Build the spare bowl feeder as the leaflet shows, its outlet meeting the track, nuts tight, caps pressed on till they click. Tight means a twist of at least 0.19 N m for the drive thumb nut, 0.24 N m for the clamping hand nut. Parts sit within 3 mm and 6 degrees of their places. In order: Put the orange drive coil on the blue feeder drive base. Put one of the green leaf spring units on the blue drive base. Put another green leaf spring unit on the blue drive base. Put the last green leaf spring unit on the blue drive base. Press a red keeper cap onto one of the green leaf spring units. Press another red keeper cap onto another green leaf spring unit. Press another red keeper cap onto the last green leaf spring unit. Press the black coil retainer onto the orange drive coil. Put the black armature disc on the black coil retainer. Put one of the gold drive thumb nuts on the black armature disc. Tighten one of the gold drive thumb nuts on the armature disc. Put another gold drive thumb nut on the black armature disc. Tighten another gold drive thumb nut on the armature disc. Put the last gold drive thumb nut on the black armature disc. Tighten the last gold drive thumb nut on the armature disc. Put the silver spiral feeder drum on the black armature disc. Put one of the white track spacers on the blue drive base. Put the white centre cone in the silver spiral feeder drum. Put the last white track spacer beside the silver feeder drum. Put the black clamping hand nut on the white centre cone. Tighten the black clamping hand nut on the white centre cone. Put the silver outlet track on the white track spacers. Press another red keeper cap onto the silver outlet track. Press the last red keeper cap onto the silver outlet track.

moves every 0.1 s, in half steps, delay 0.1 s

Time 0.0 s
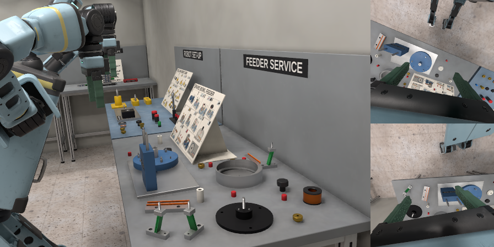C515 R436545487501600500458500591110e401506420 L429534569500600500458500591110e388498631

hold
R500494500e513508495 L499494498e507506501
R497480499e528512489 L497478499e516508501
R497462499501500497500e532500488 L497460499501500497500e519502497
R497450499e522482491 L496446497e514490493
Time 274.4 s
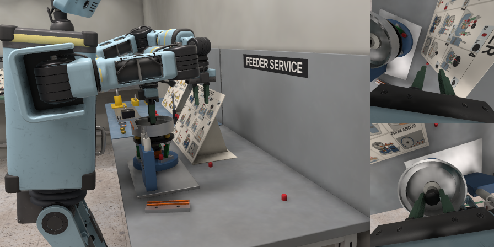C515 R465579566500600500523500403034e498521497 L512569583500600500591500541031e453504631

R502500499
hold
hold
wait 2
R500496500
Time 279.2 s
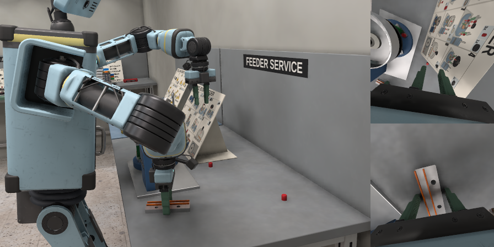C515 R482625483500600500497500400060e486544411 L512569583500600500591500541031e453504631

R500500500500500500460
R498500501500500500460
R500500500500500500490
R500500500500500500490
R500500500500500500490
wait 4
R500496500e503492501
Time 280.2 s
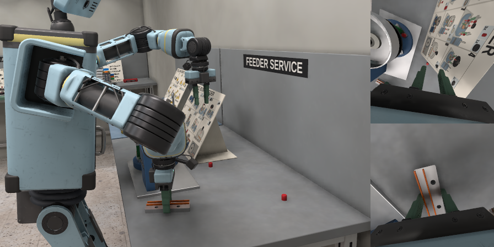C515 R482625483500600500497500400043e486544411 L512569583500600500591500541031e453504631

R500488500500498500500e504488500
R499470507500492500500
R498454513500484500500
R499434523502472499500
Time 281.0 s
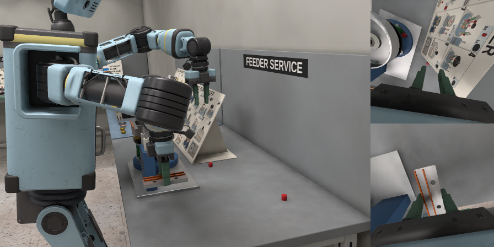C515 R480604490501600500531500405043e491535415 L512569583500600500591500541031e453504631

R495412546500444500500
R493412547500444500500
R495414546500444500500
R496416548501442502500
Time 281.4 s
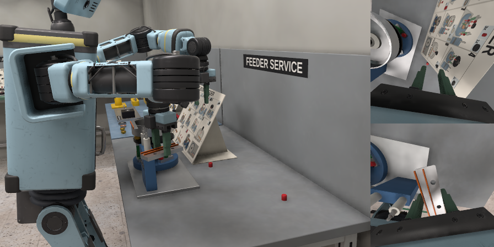C515 R479586500501600500568500426043e497524425 L512569583500600500591500541031e453504631

R495422550501438502500e516450552
R493436556502432499500e518458559
R492452561502426499500e517472566
R490474562501422502500e519488569
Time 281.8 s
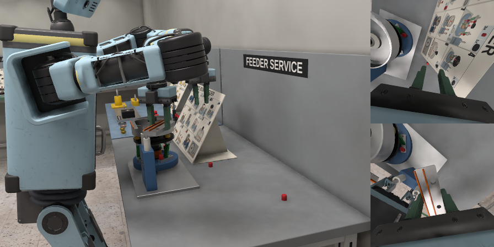C515 R477570511501600500594499467043e501514436 L512569583500600500591500541031e453503631

R491488559501424502500
R492502549502438499500
R495506537502454499500
R497506520502472499500
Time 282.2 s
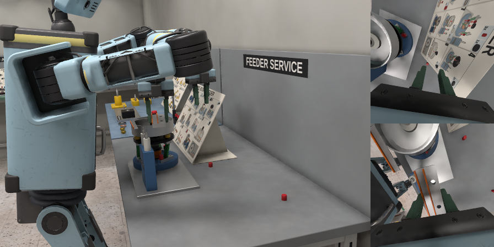C515 R475568523500600500599500517043e504513450 L512569583500600500591500541031e453504631

R499504507500488500500
R499502503
hold
hold
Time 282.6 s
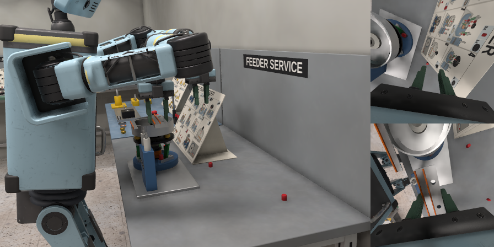C515 R475569525500600500597500526043e505514454 L512569583500600500591500541031e453504631

hold
hold
R492500498
R481500494
R464502492500498500500
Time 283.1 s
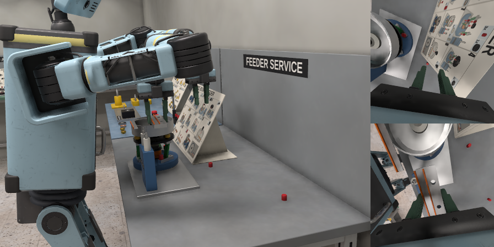C515 R474570524500600500597500525043e505514454 L512569583500600500591500541031e453504631

R450504488
R448508487
R455510488
R471510493
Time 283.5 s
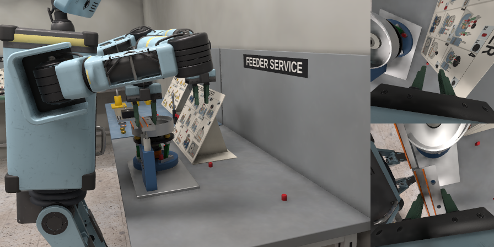C515 R464571522501600500596499526043e505514456 L512569583500600500591500541031e453504631

R487506498
hold
R500500500
R500500500
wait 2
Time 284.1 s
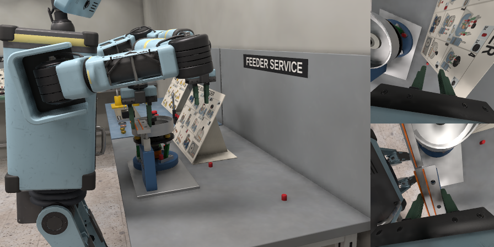C515 R461573521500600500597500526043e505515458 L512569583500600500591500541031e453504631

R500502500
R500504500
R500506500
R500508500
R500510500
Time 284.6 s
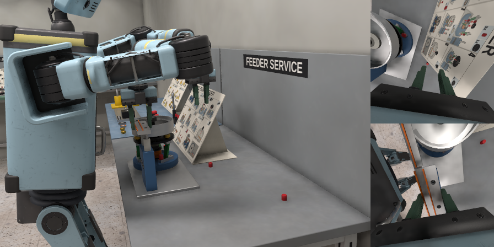C515 R461574521500600500597500526043e505516458 L512569583500600500591500541031e453504631

R500510500e498500501
R500508500
R500508500
R500510500
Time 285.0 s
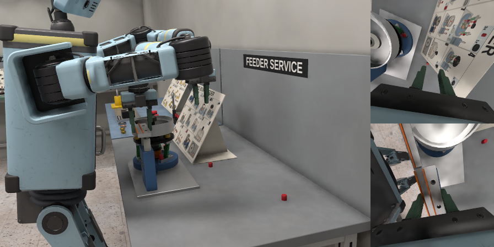C515 R462576521500600500596500526043e505516458 L512568583500600500591500541031e453503631

R500510500
R500510500
R500508500
R500506500
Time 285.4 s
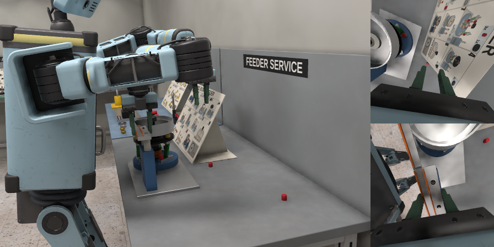C515 R461578521500600500597500526043e505518458 L512569583500600500591500541031e453504631

R500506500
hold
hold
R500502500501500502512
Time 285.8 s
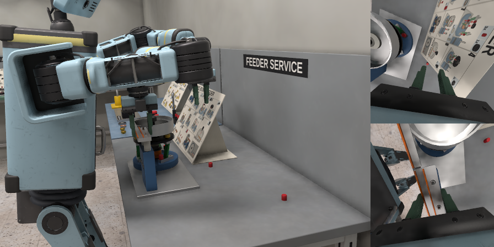C515 R461579521501600500596499526043e505518458 L512569583500600500591500541031e453504631

R502500499
hold
R500498500500500500500
R500494500
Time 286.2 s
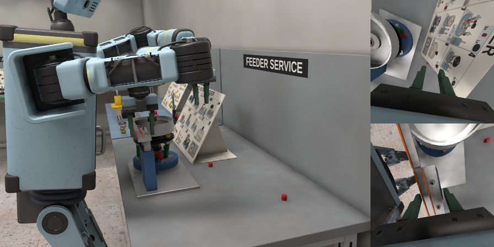C515 R462579521500600500596500526055e505519458 L512569583500600500591500541031e453504631

R500488500
R504478500
R513468495
R533462489
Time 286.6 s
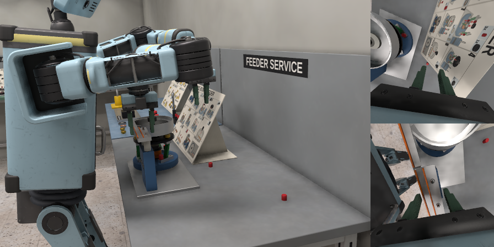C515 R462577521500600500596500527055e505517457 L512569583500600500591500541031e453504631

R554464483500502500476
R575480476
R592498469500502500500
R600518467e485516433
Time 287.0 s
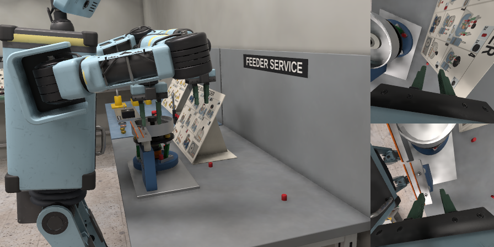C515 R473570518500600500597500526031e504514447 L512569583500600500591500541031e453504631

R600532467500504500500
R599542468
R599548468499502498500
R599550468499502498500
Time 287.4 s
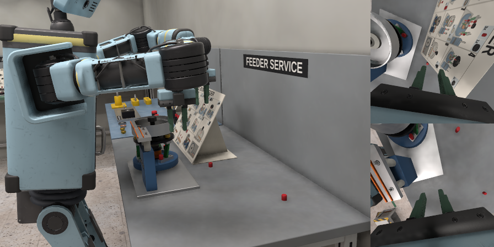C515 R494575511499600500597501524031e501519434 L512569583500600500591500541031e453504631

R597550469499504498500
R596552467
R597550469e497518495
R597550469502502499500e501516502
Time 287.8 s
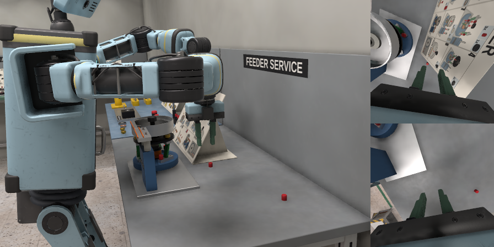C515 R515586504499600500598501522031e499526429 L512569583500600500591500541031e453504631

R597550469502504499500
R597552469499504498500
R598550471
R596552472499502498500
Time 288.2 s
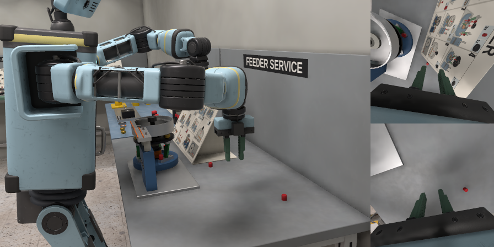C515 R536596497499600500598501520031e500530431 L512569583500600500591500541031e453504631

R594550473502504499500
R592548474
R586548475
R569544481499502498500
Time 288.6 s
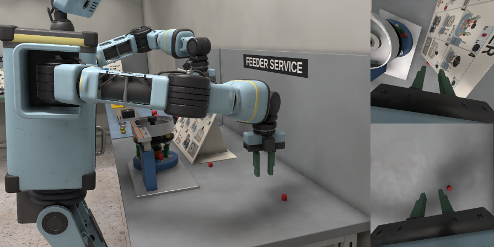C515 R557607491499600500598501518031e502536440 L512569583500600500591500541031e453504631

R551534489
R529522496
R513512500
R505506502
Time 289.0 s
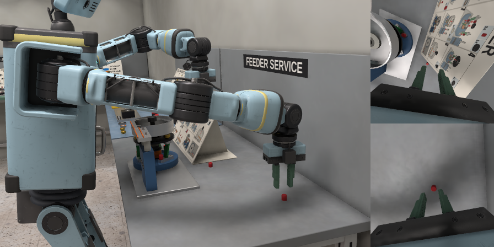C515 R569614488499600500599501517031e503541451 L512569583500600500591500541031e453504631

hold
hold
hold
hold
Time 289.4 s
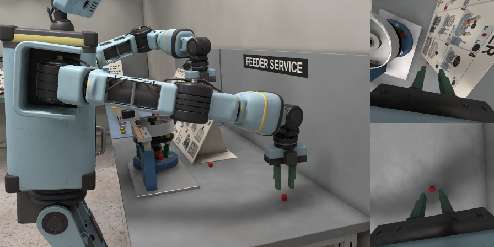C515 R569615488500600500599500517031e504542453 L512569583500600500591500541031e453504631

R500506500
R498516501
R499532503
R499540503
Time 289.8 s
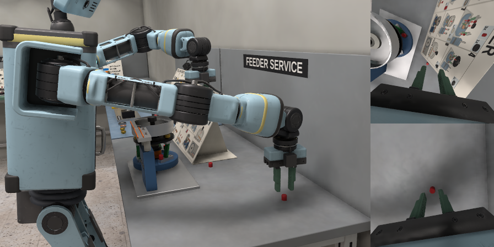C515 R569617488500600500599500517031e503543453 L512569583500600500591500541031e453504631

R498532501
R500516500
hold
hold
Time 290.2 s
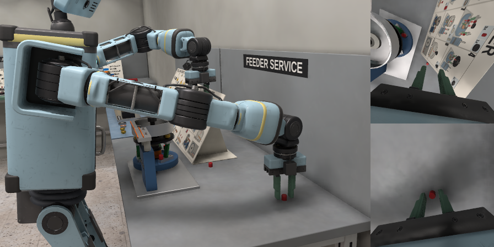C515 R569623488500600500599500517031e503546456 L512569583500600500591500541031e453504631

hold
R500502500500500500469
hold
R500500500
hold
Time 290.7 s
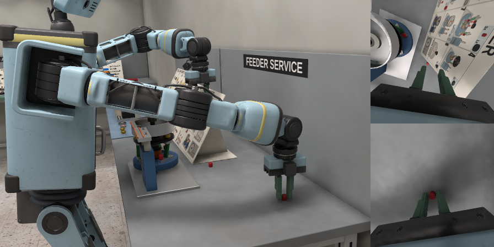C515 R569623488500600500599500517016e503546456 L512569583500600500591500541031e453504631

hold
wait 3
R500496500 L502504495
R498490501 L502512487
R490478503500504500500 L506528472
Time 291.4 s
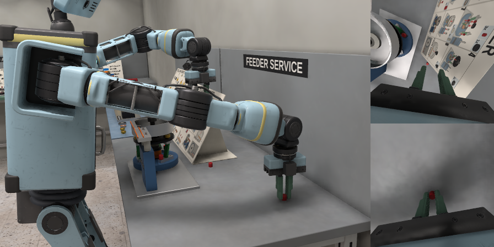C515 R569623488500600500599500517015e503546456 L512569583500600500591500541031e453504631

R478466509500510500500 L511544460
R457454518500518500500 L511562449
R436450525500526500500 L512576446
R419448531500532500500 L511586453e529540457
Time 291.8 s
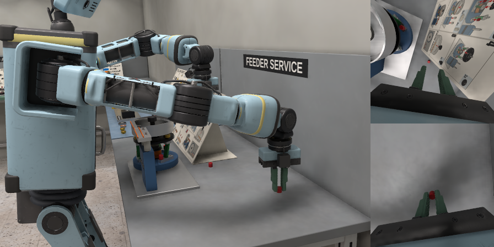C515 R564616490500600500600500510015e503542448 L514578575499600500591501541031e458509625

R411448536501536502500 L510590463
R408448540501536502500 L507588474
R406452541499538503500e497470472 L503592480
R405450539498538501500e499470480 L504582486
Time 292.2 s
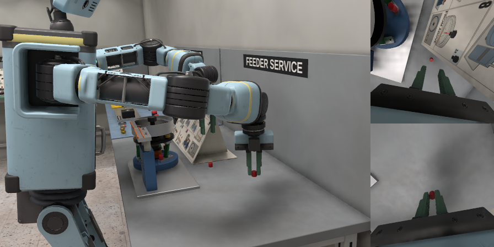C515 R546605497501600500599499485015e501535436 L516597566499600500591501541031e464519617

R405450539499538503500e498474488 L502574492
R405446539501538502500 L503558496
R406448541501538502500 L501546497
R405450539498538501500 L498528501
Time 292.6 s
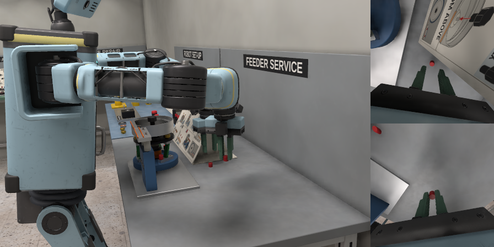C515 R525595505501600500591499458015e500529433 L517613564499600500591501541031e466528613

R404450542498538501500 L500514500
R406450541501538502500
R405450539501538502500 L500502500
R405450539498536501500e513468541
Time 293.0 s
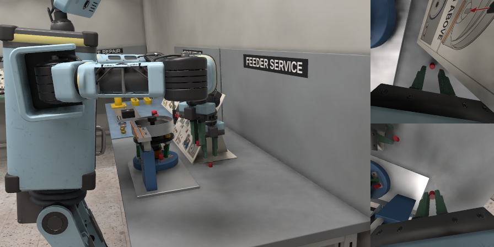C515 R505584513501600500575499434015e502525436 L517617564499600500591501541031e466531613

R405450539498536501500
R406450541501538502500
R406452541501538502500
R407460538499538503500
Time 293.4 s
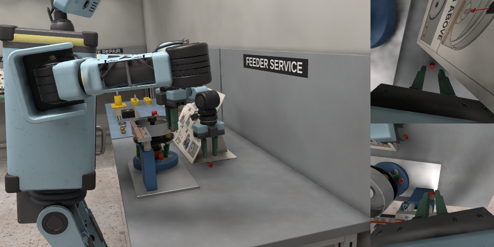C515 R484574521501600500555500416015e504518446 L517617564500600500591500541031e466531613

R412466535498536501500
R427478529500530500500
R446490522501522502500
R470498511501512502500
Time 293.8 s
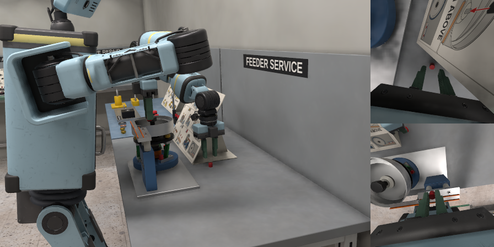C515 R466567528501600499532499405015e505512462 L517617564500600500591500541031e466531613

R487500505500506500500e499490514
R496502502 L500500500
hold
hold
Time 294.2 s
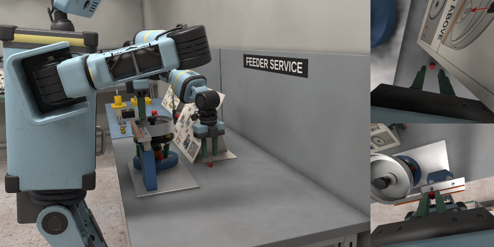C515 R462567529501600500526500403015e504510466 L517617564499600500591500541031e466531613

hold
R500500500
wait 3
R500504500
R500506500
R500510500
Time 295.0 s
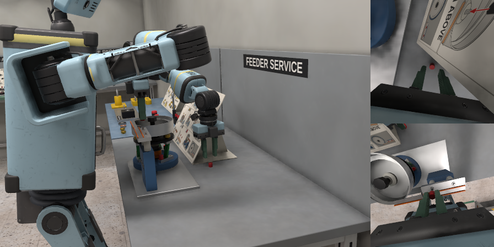C515 R462567529501600500526500403015e504510466 L517617564500600500591500541031e466531613

R500512500
R498512501
R498510501
R500510500
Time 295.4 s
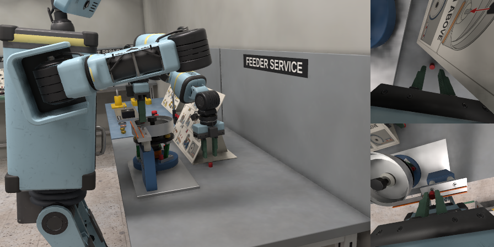C515 R461570530500600500526500403015e505512466 L517617564500600500591500541031e466531613

R499512498
R499512498
R500512500
R500510500
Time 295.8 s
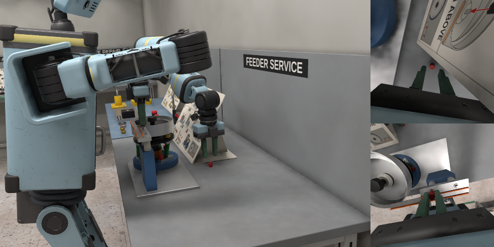C515 R461572529500600500526500403015e505513466 L517617564500600500591500541031e466531613

R500510500
R500512500
R500512500
R500512500
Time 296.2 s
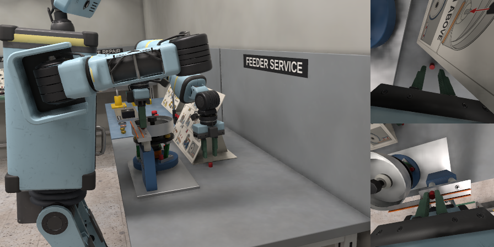C515 R462574529501600500526500403015e505515466 L517617564500600500591500541031e466531613

R500510500
R500512500501500502500
hold
hold
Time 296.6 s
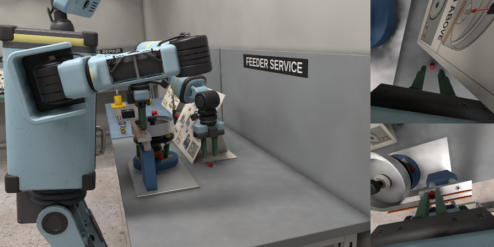C515 R462575529500600500526500403015e505515466 L517617564500600500591500541031e466531613

R498508501500500500500
R498504501
R500500500
R500496500
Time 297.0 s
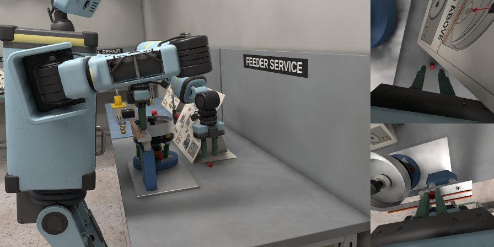C515 R462575529500600500526500403015e505515466 L517617564499600500591501541031e466531613

hold
hold
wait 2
R500498500500500500510 L500506500
L499512498
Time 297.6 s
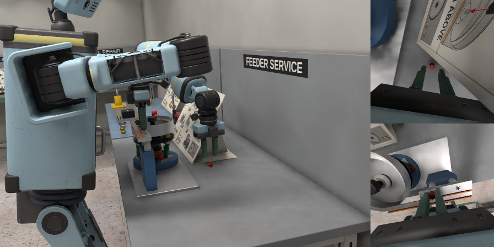C515 R462575529500600500526500403015e505515466 L517617564500600500591500541031e466531613

R500500500 L501524497e502508490
L503532496
L503532496501498497500
L500528500
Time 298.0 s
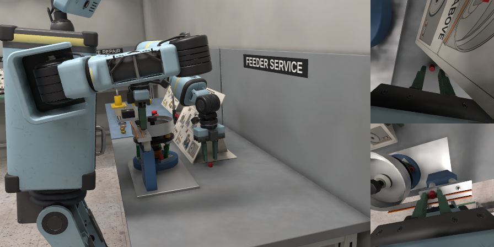C515 R462575529500600500526500403025e505515466 L517621564499600500591501541031e467533611

L498518501500500500500
R500500500 L500508500
L502502499
hold
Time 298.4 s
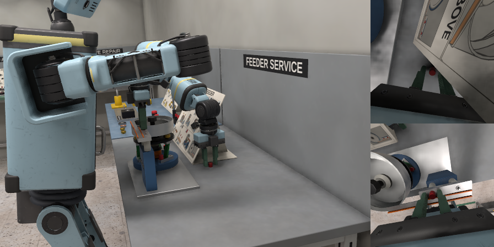C515 R462575529500600500526500403025e505515466 L517625564500600500591500541031e467536610

hold
L500500500500500500469
hold
hold
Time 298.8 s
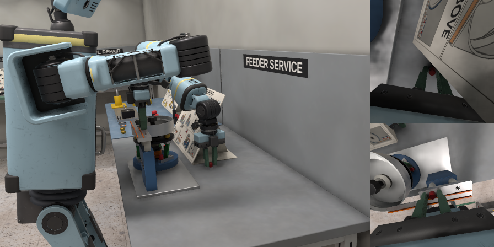C515 R462575529500600500526500403025e505515466 L517626564500600500591500541016e467536610

hold
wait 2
R500496500
R502490499
R504478498
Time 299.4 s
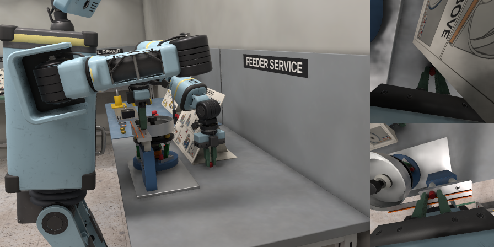C515 R462574529500600500526500403025e505515466 L517626564500600500591500541015e467536610

R509468495
R527468486 L500496500
R545472474 L497488499500502500500
R565482461 L492474493500508500500
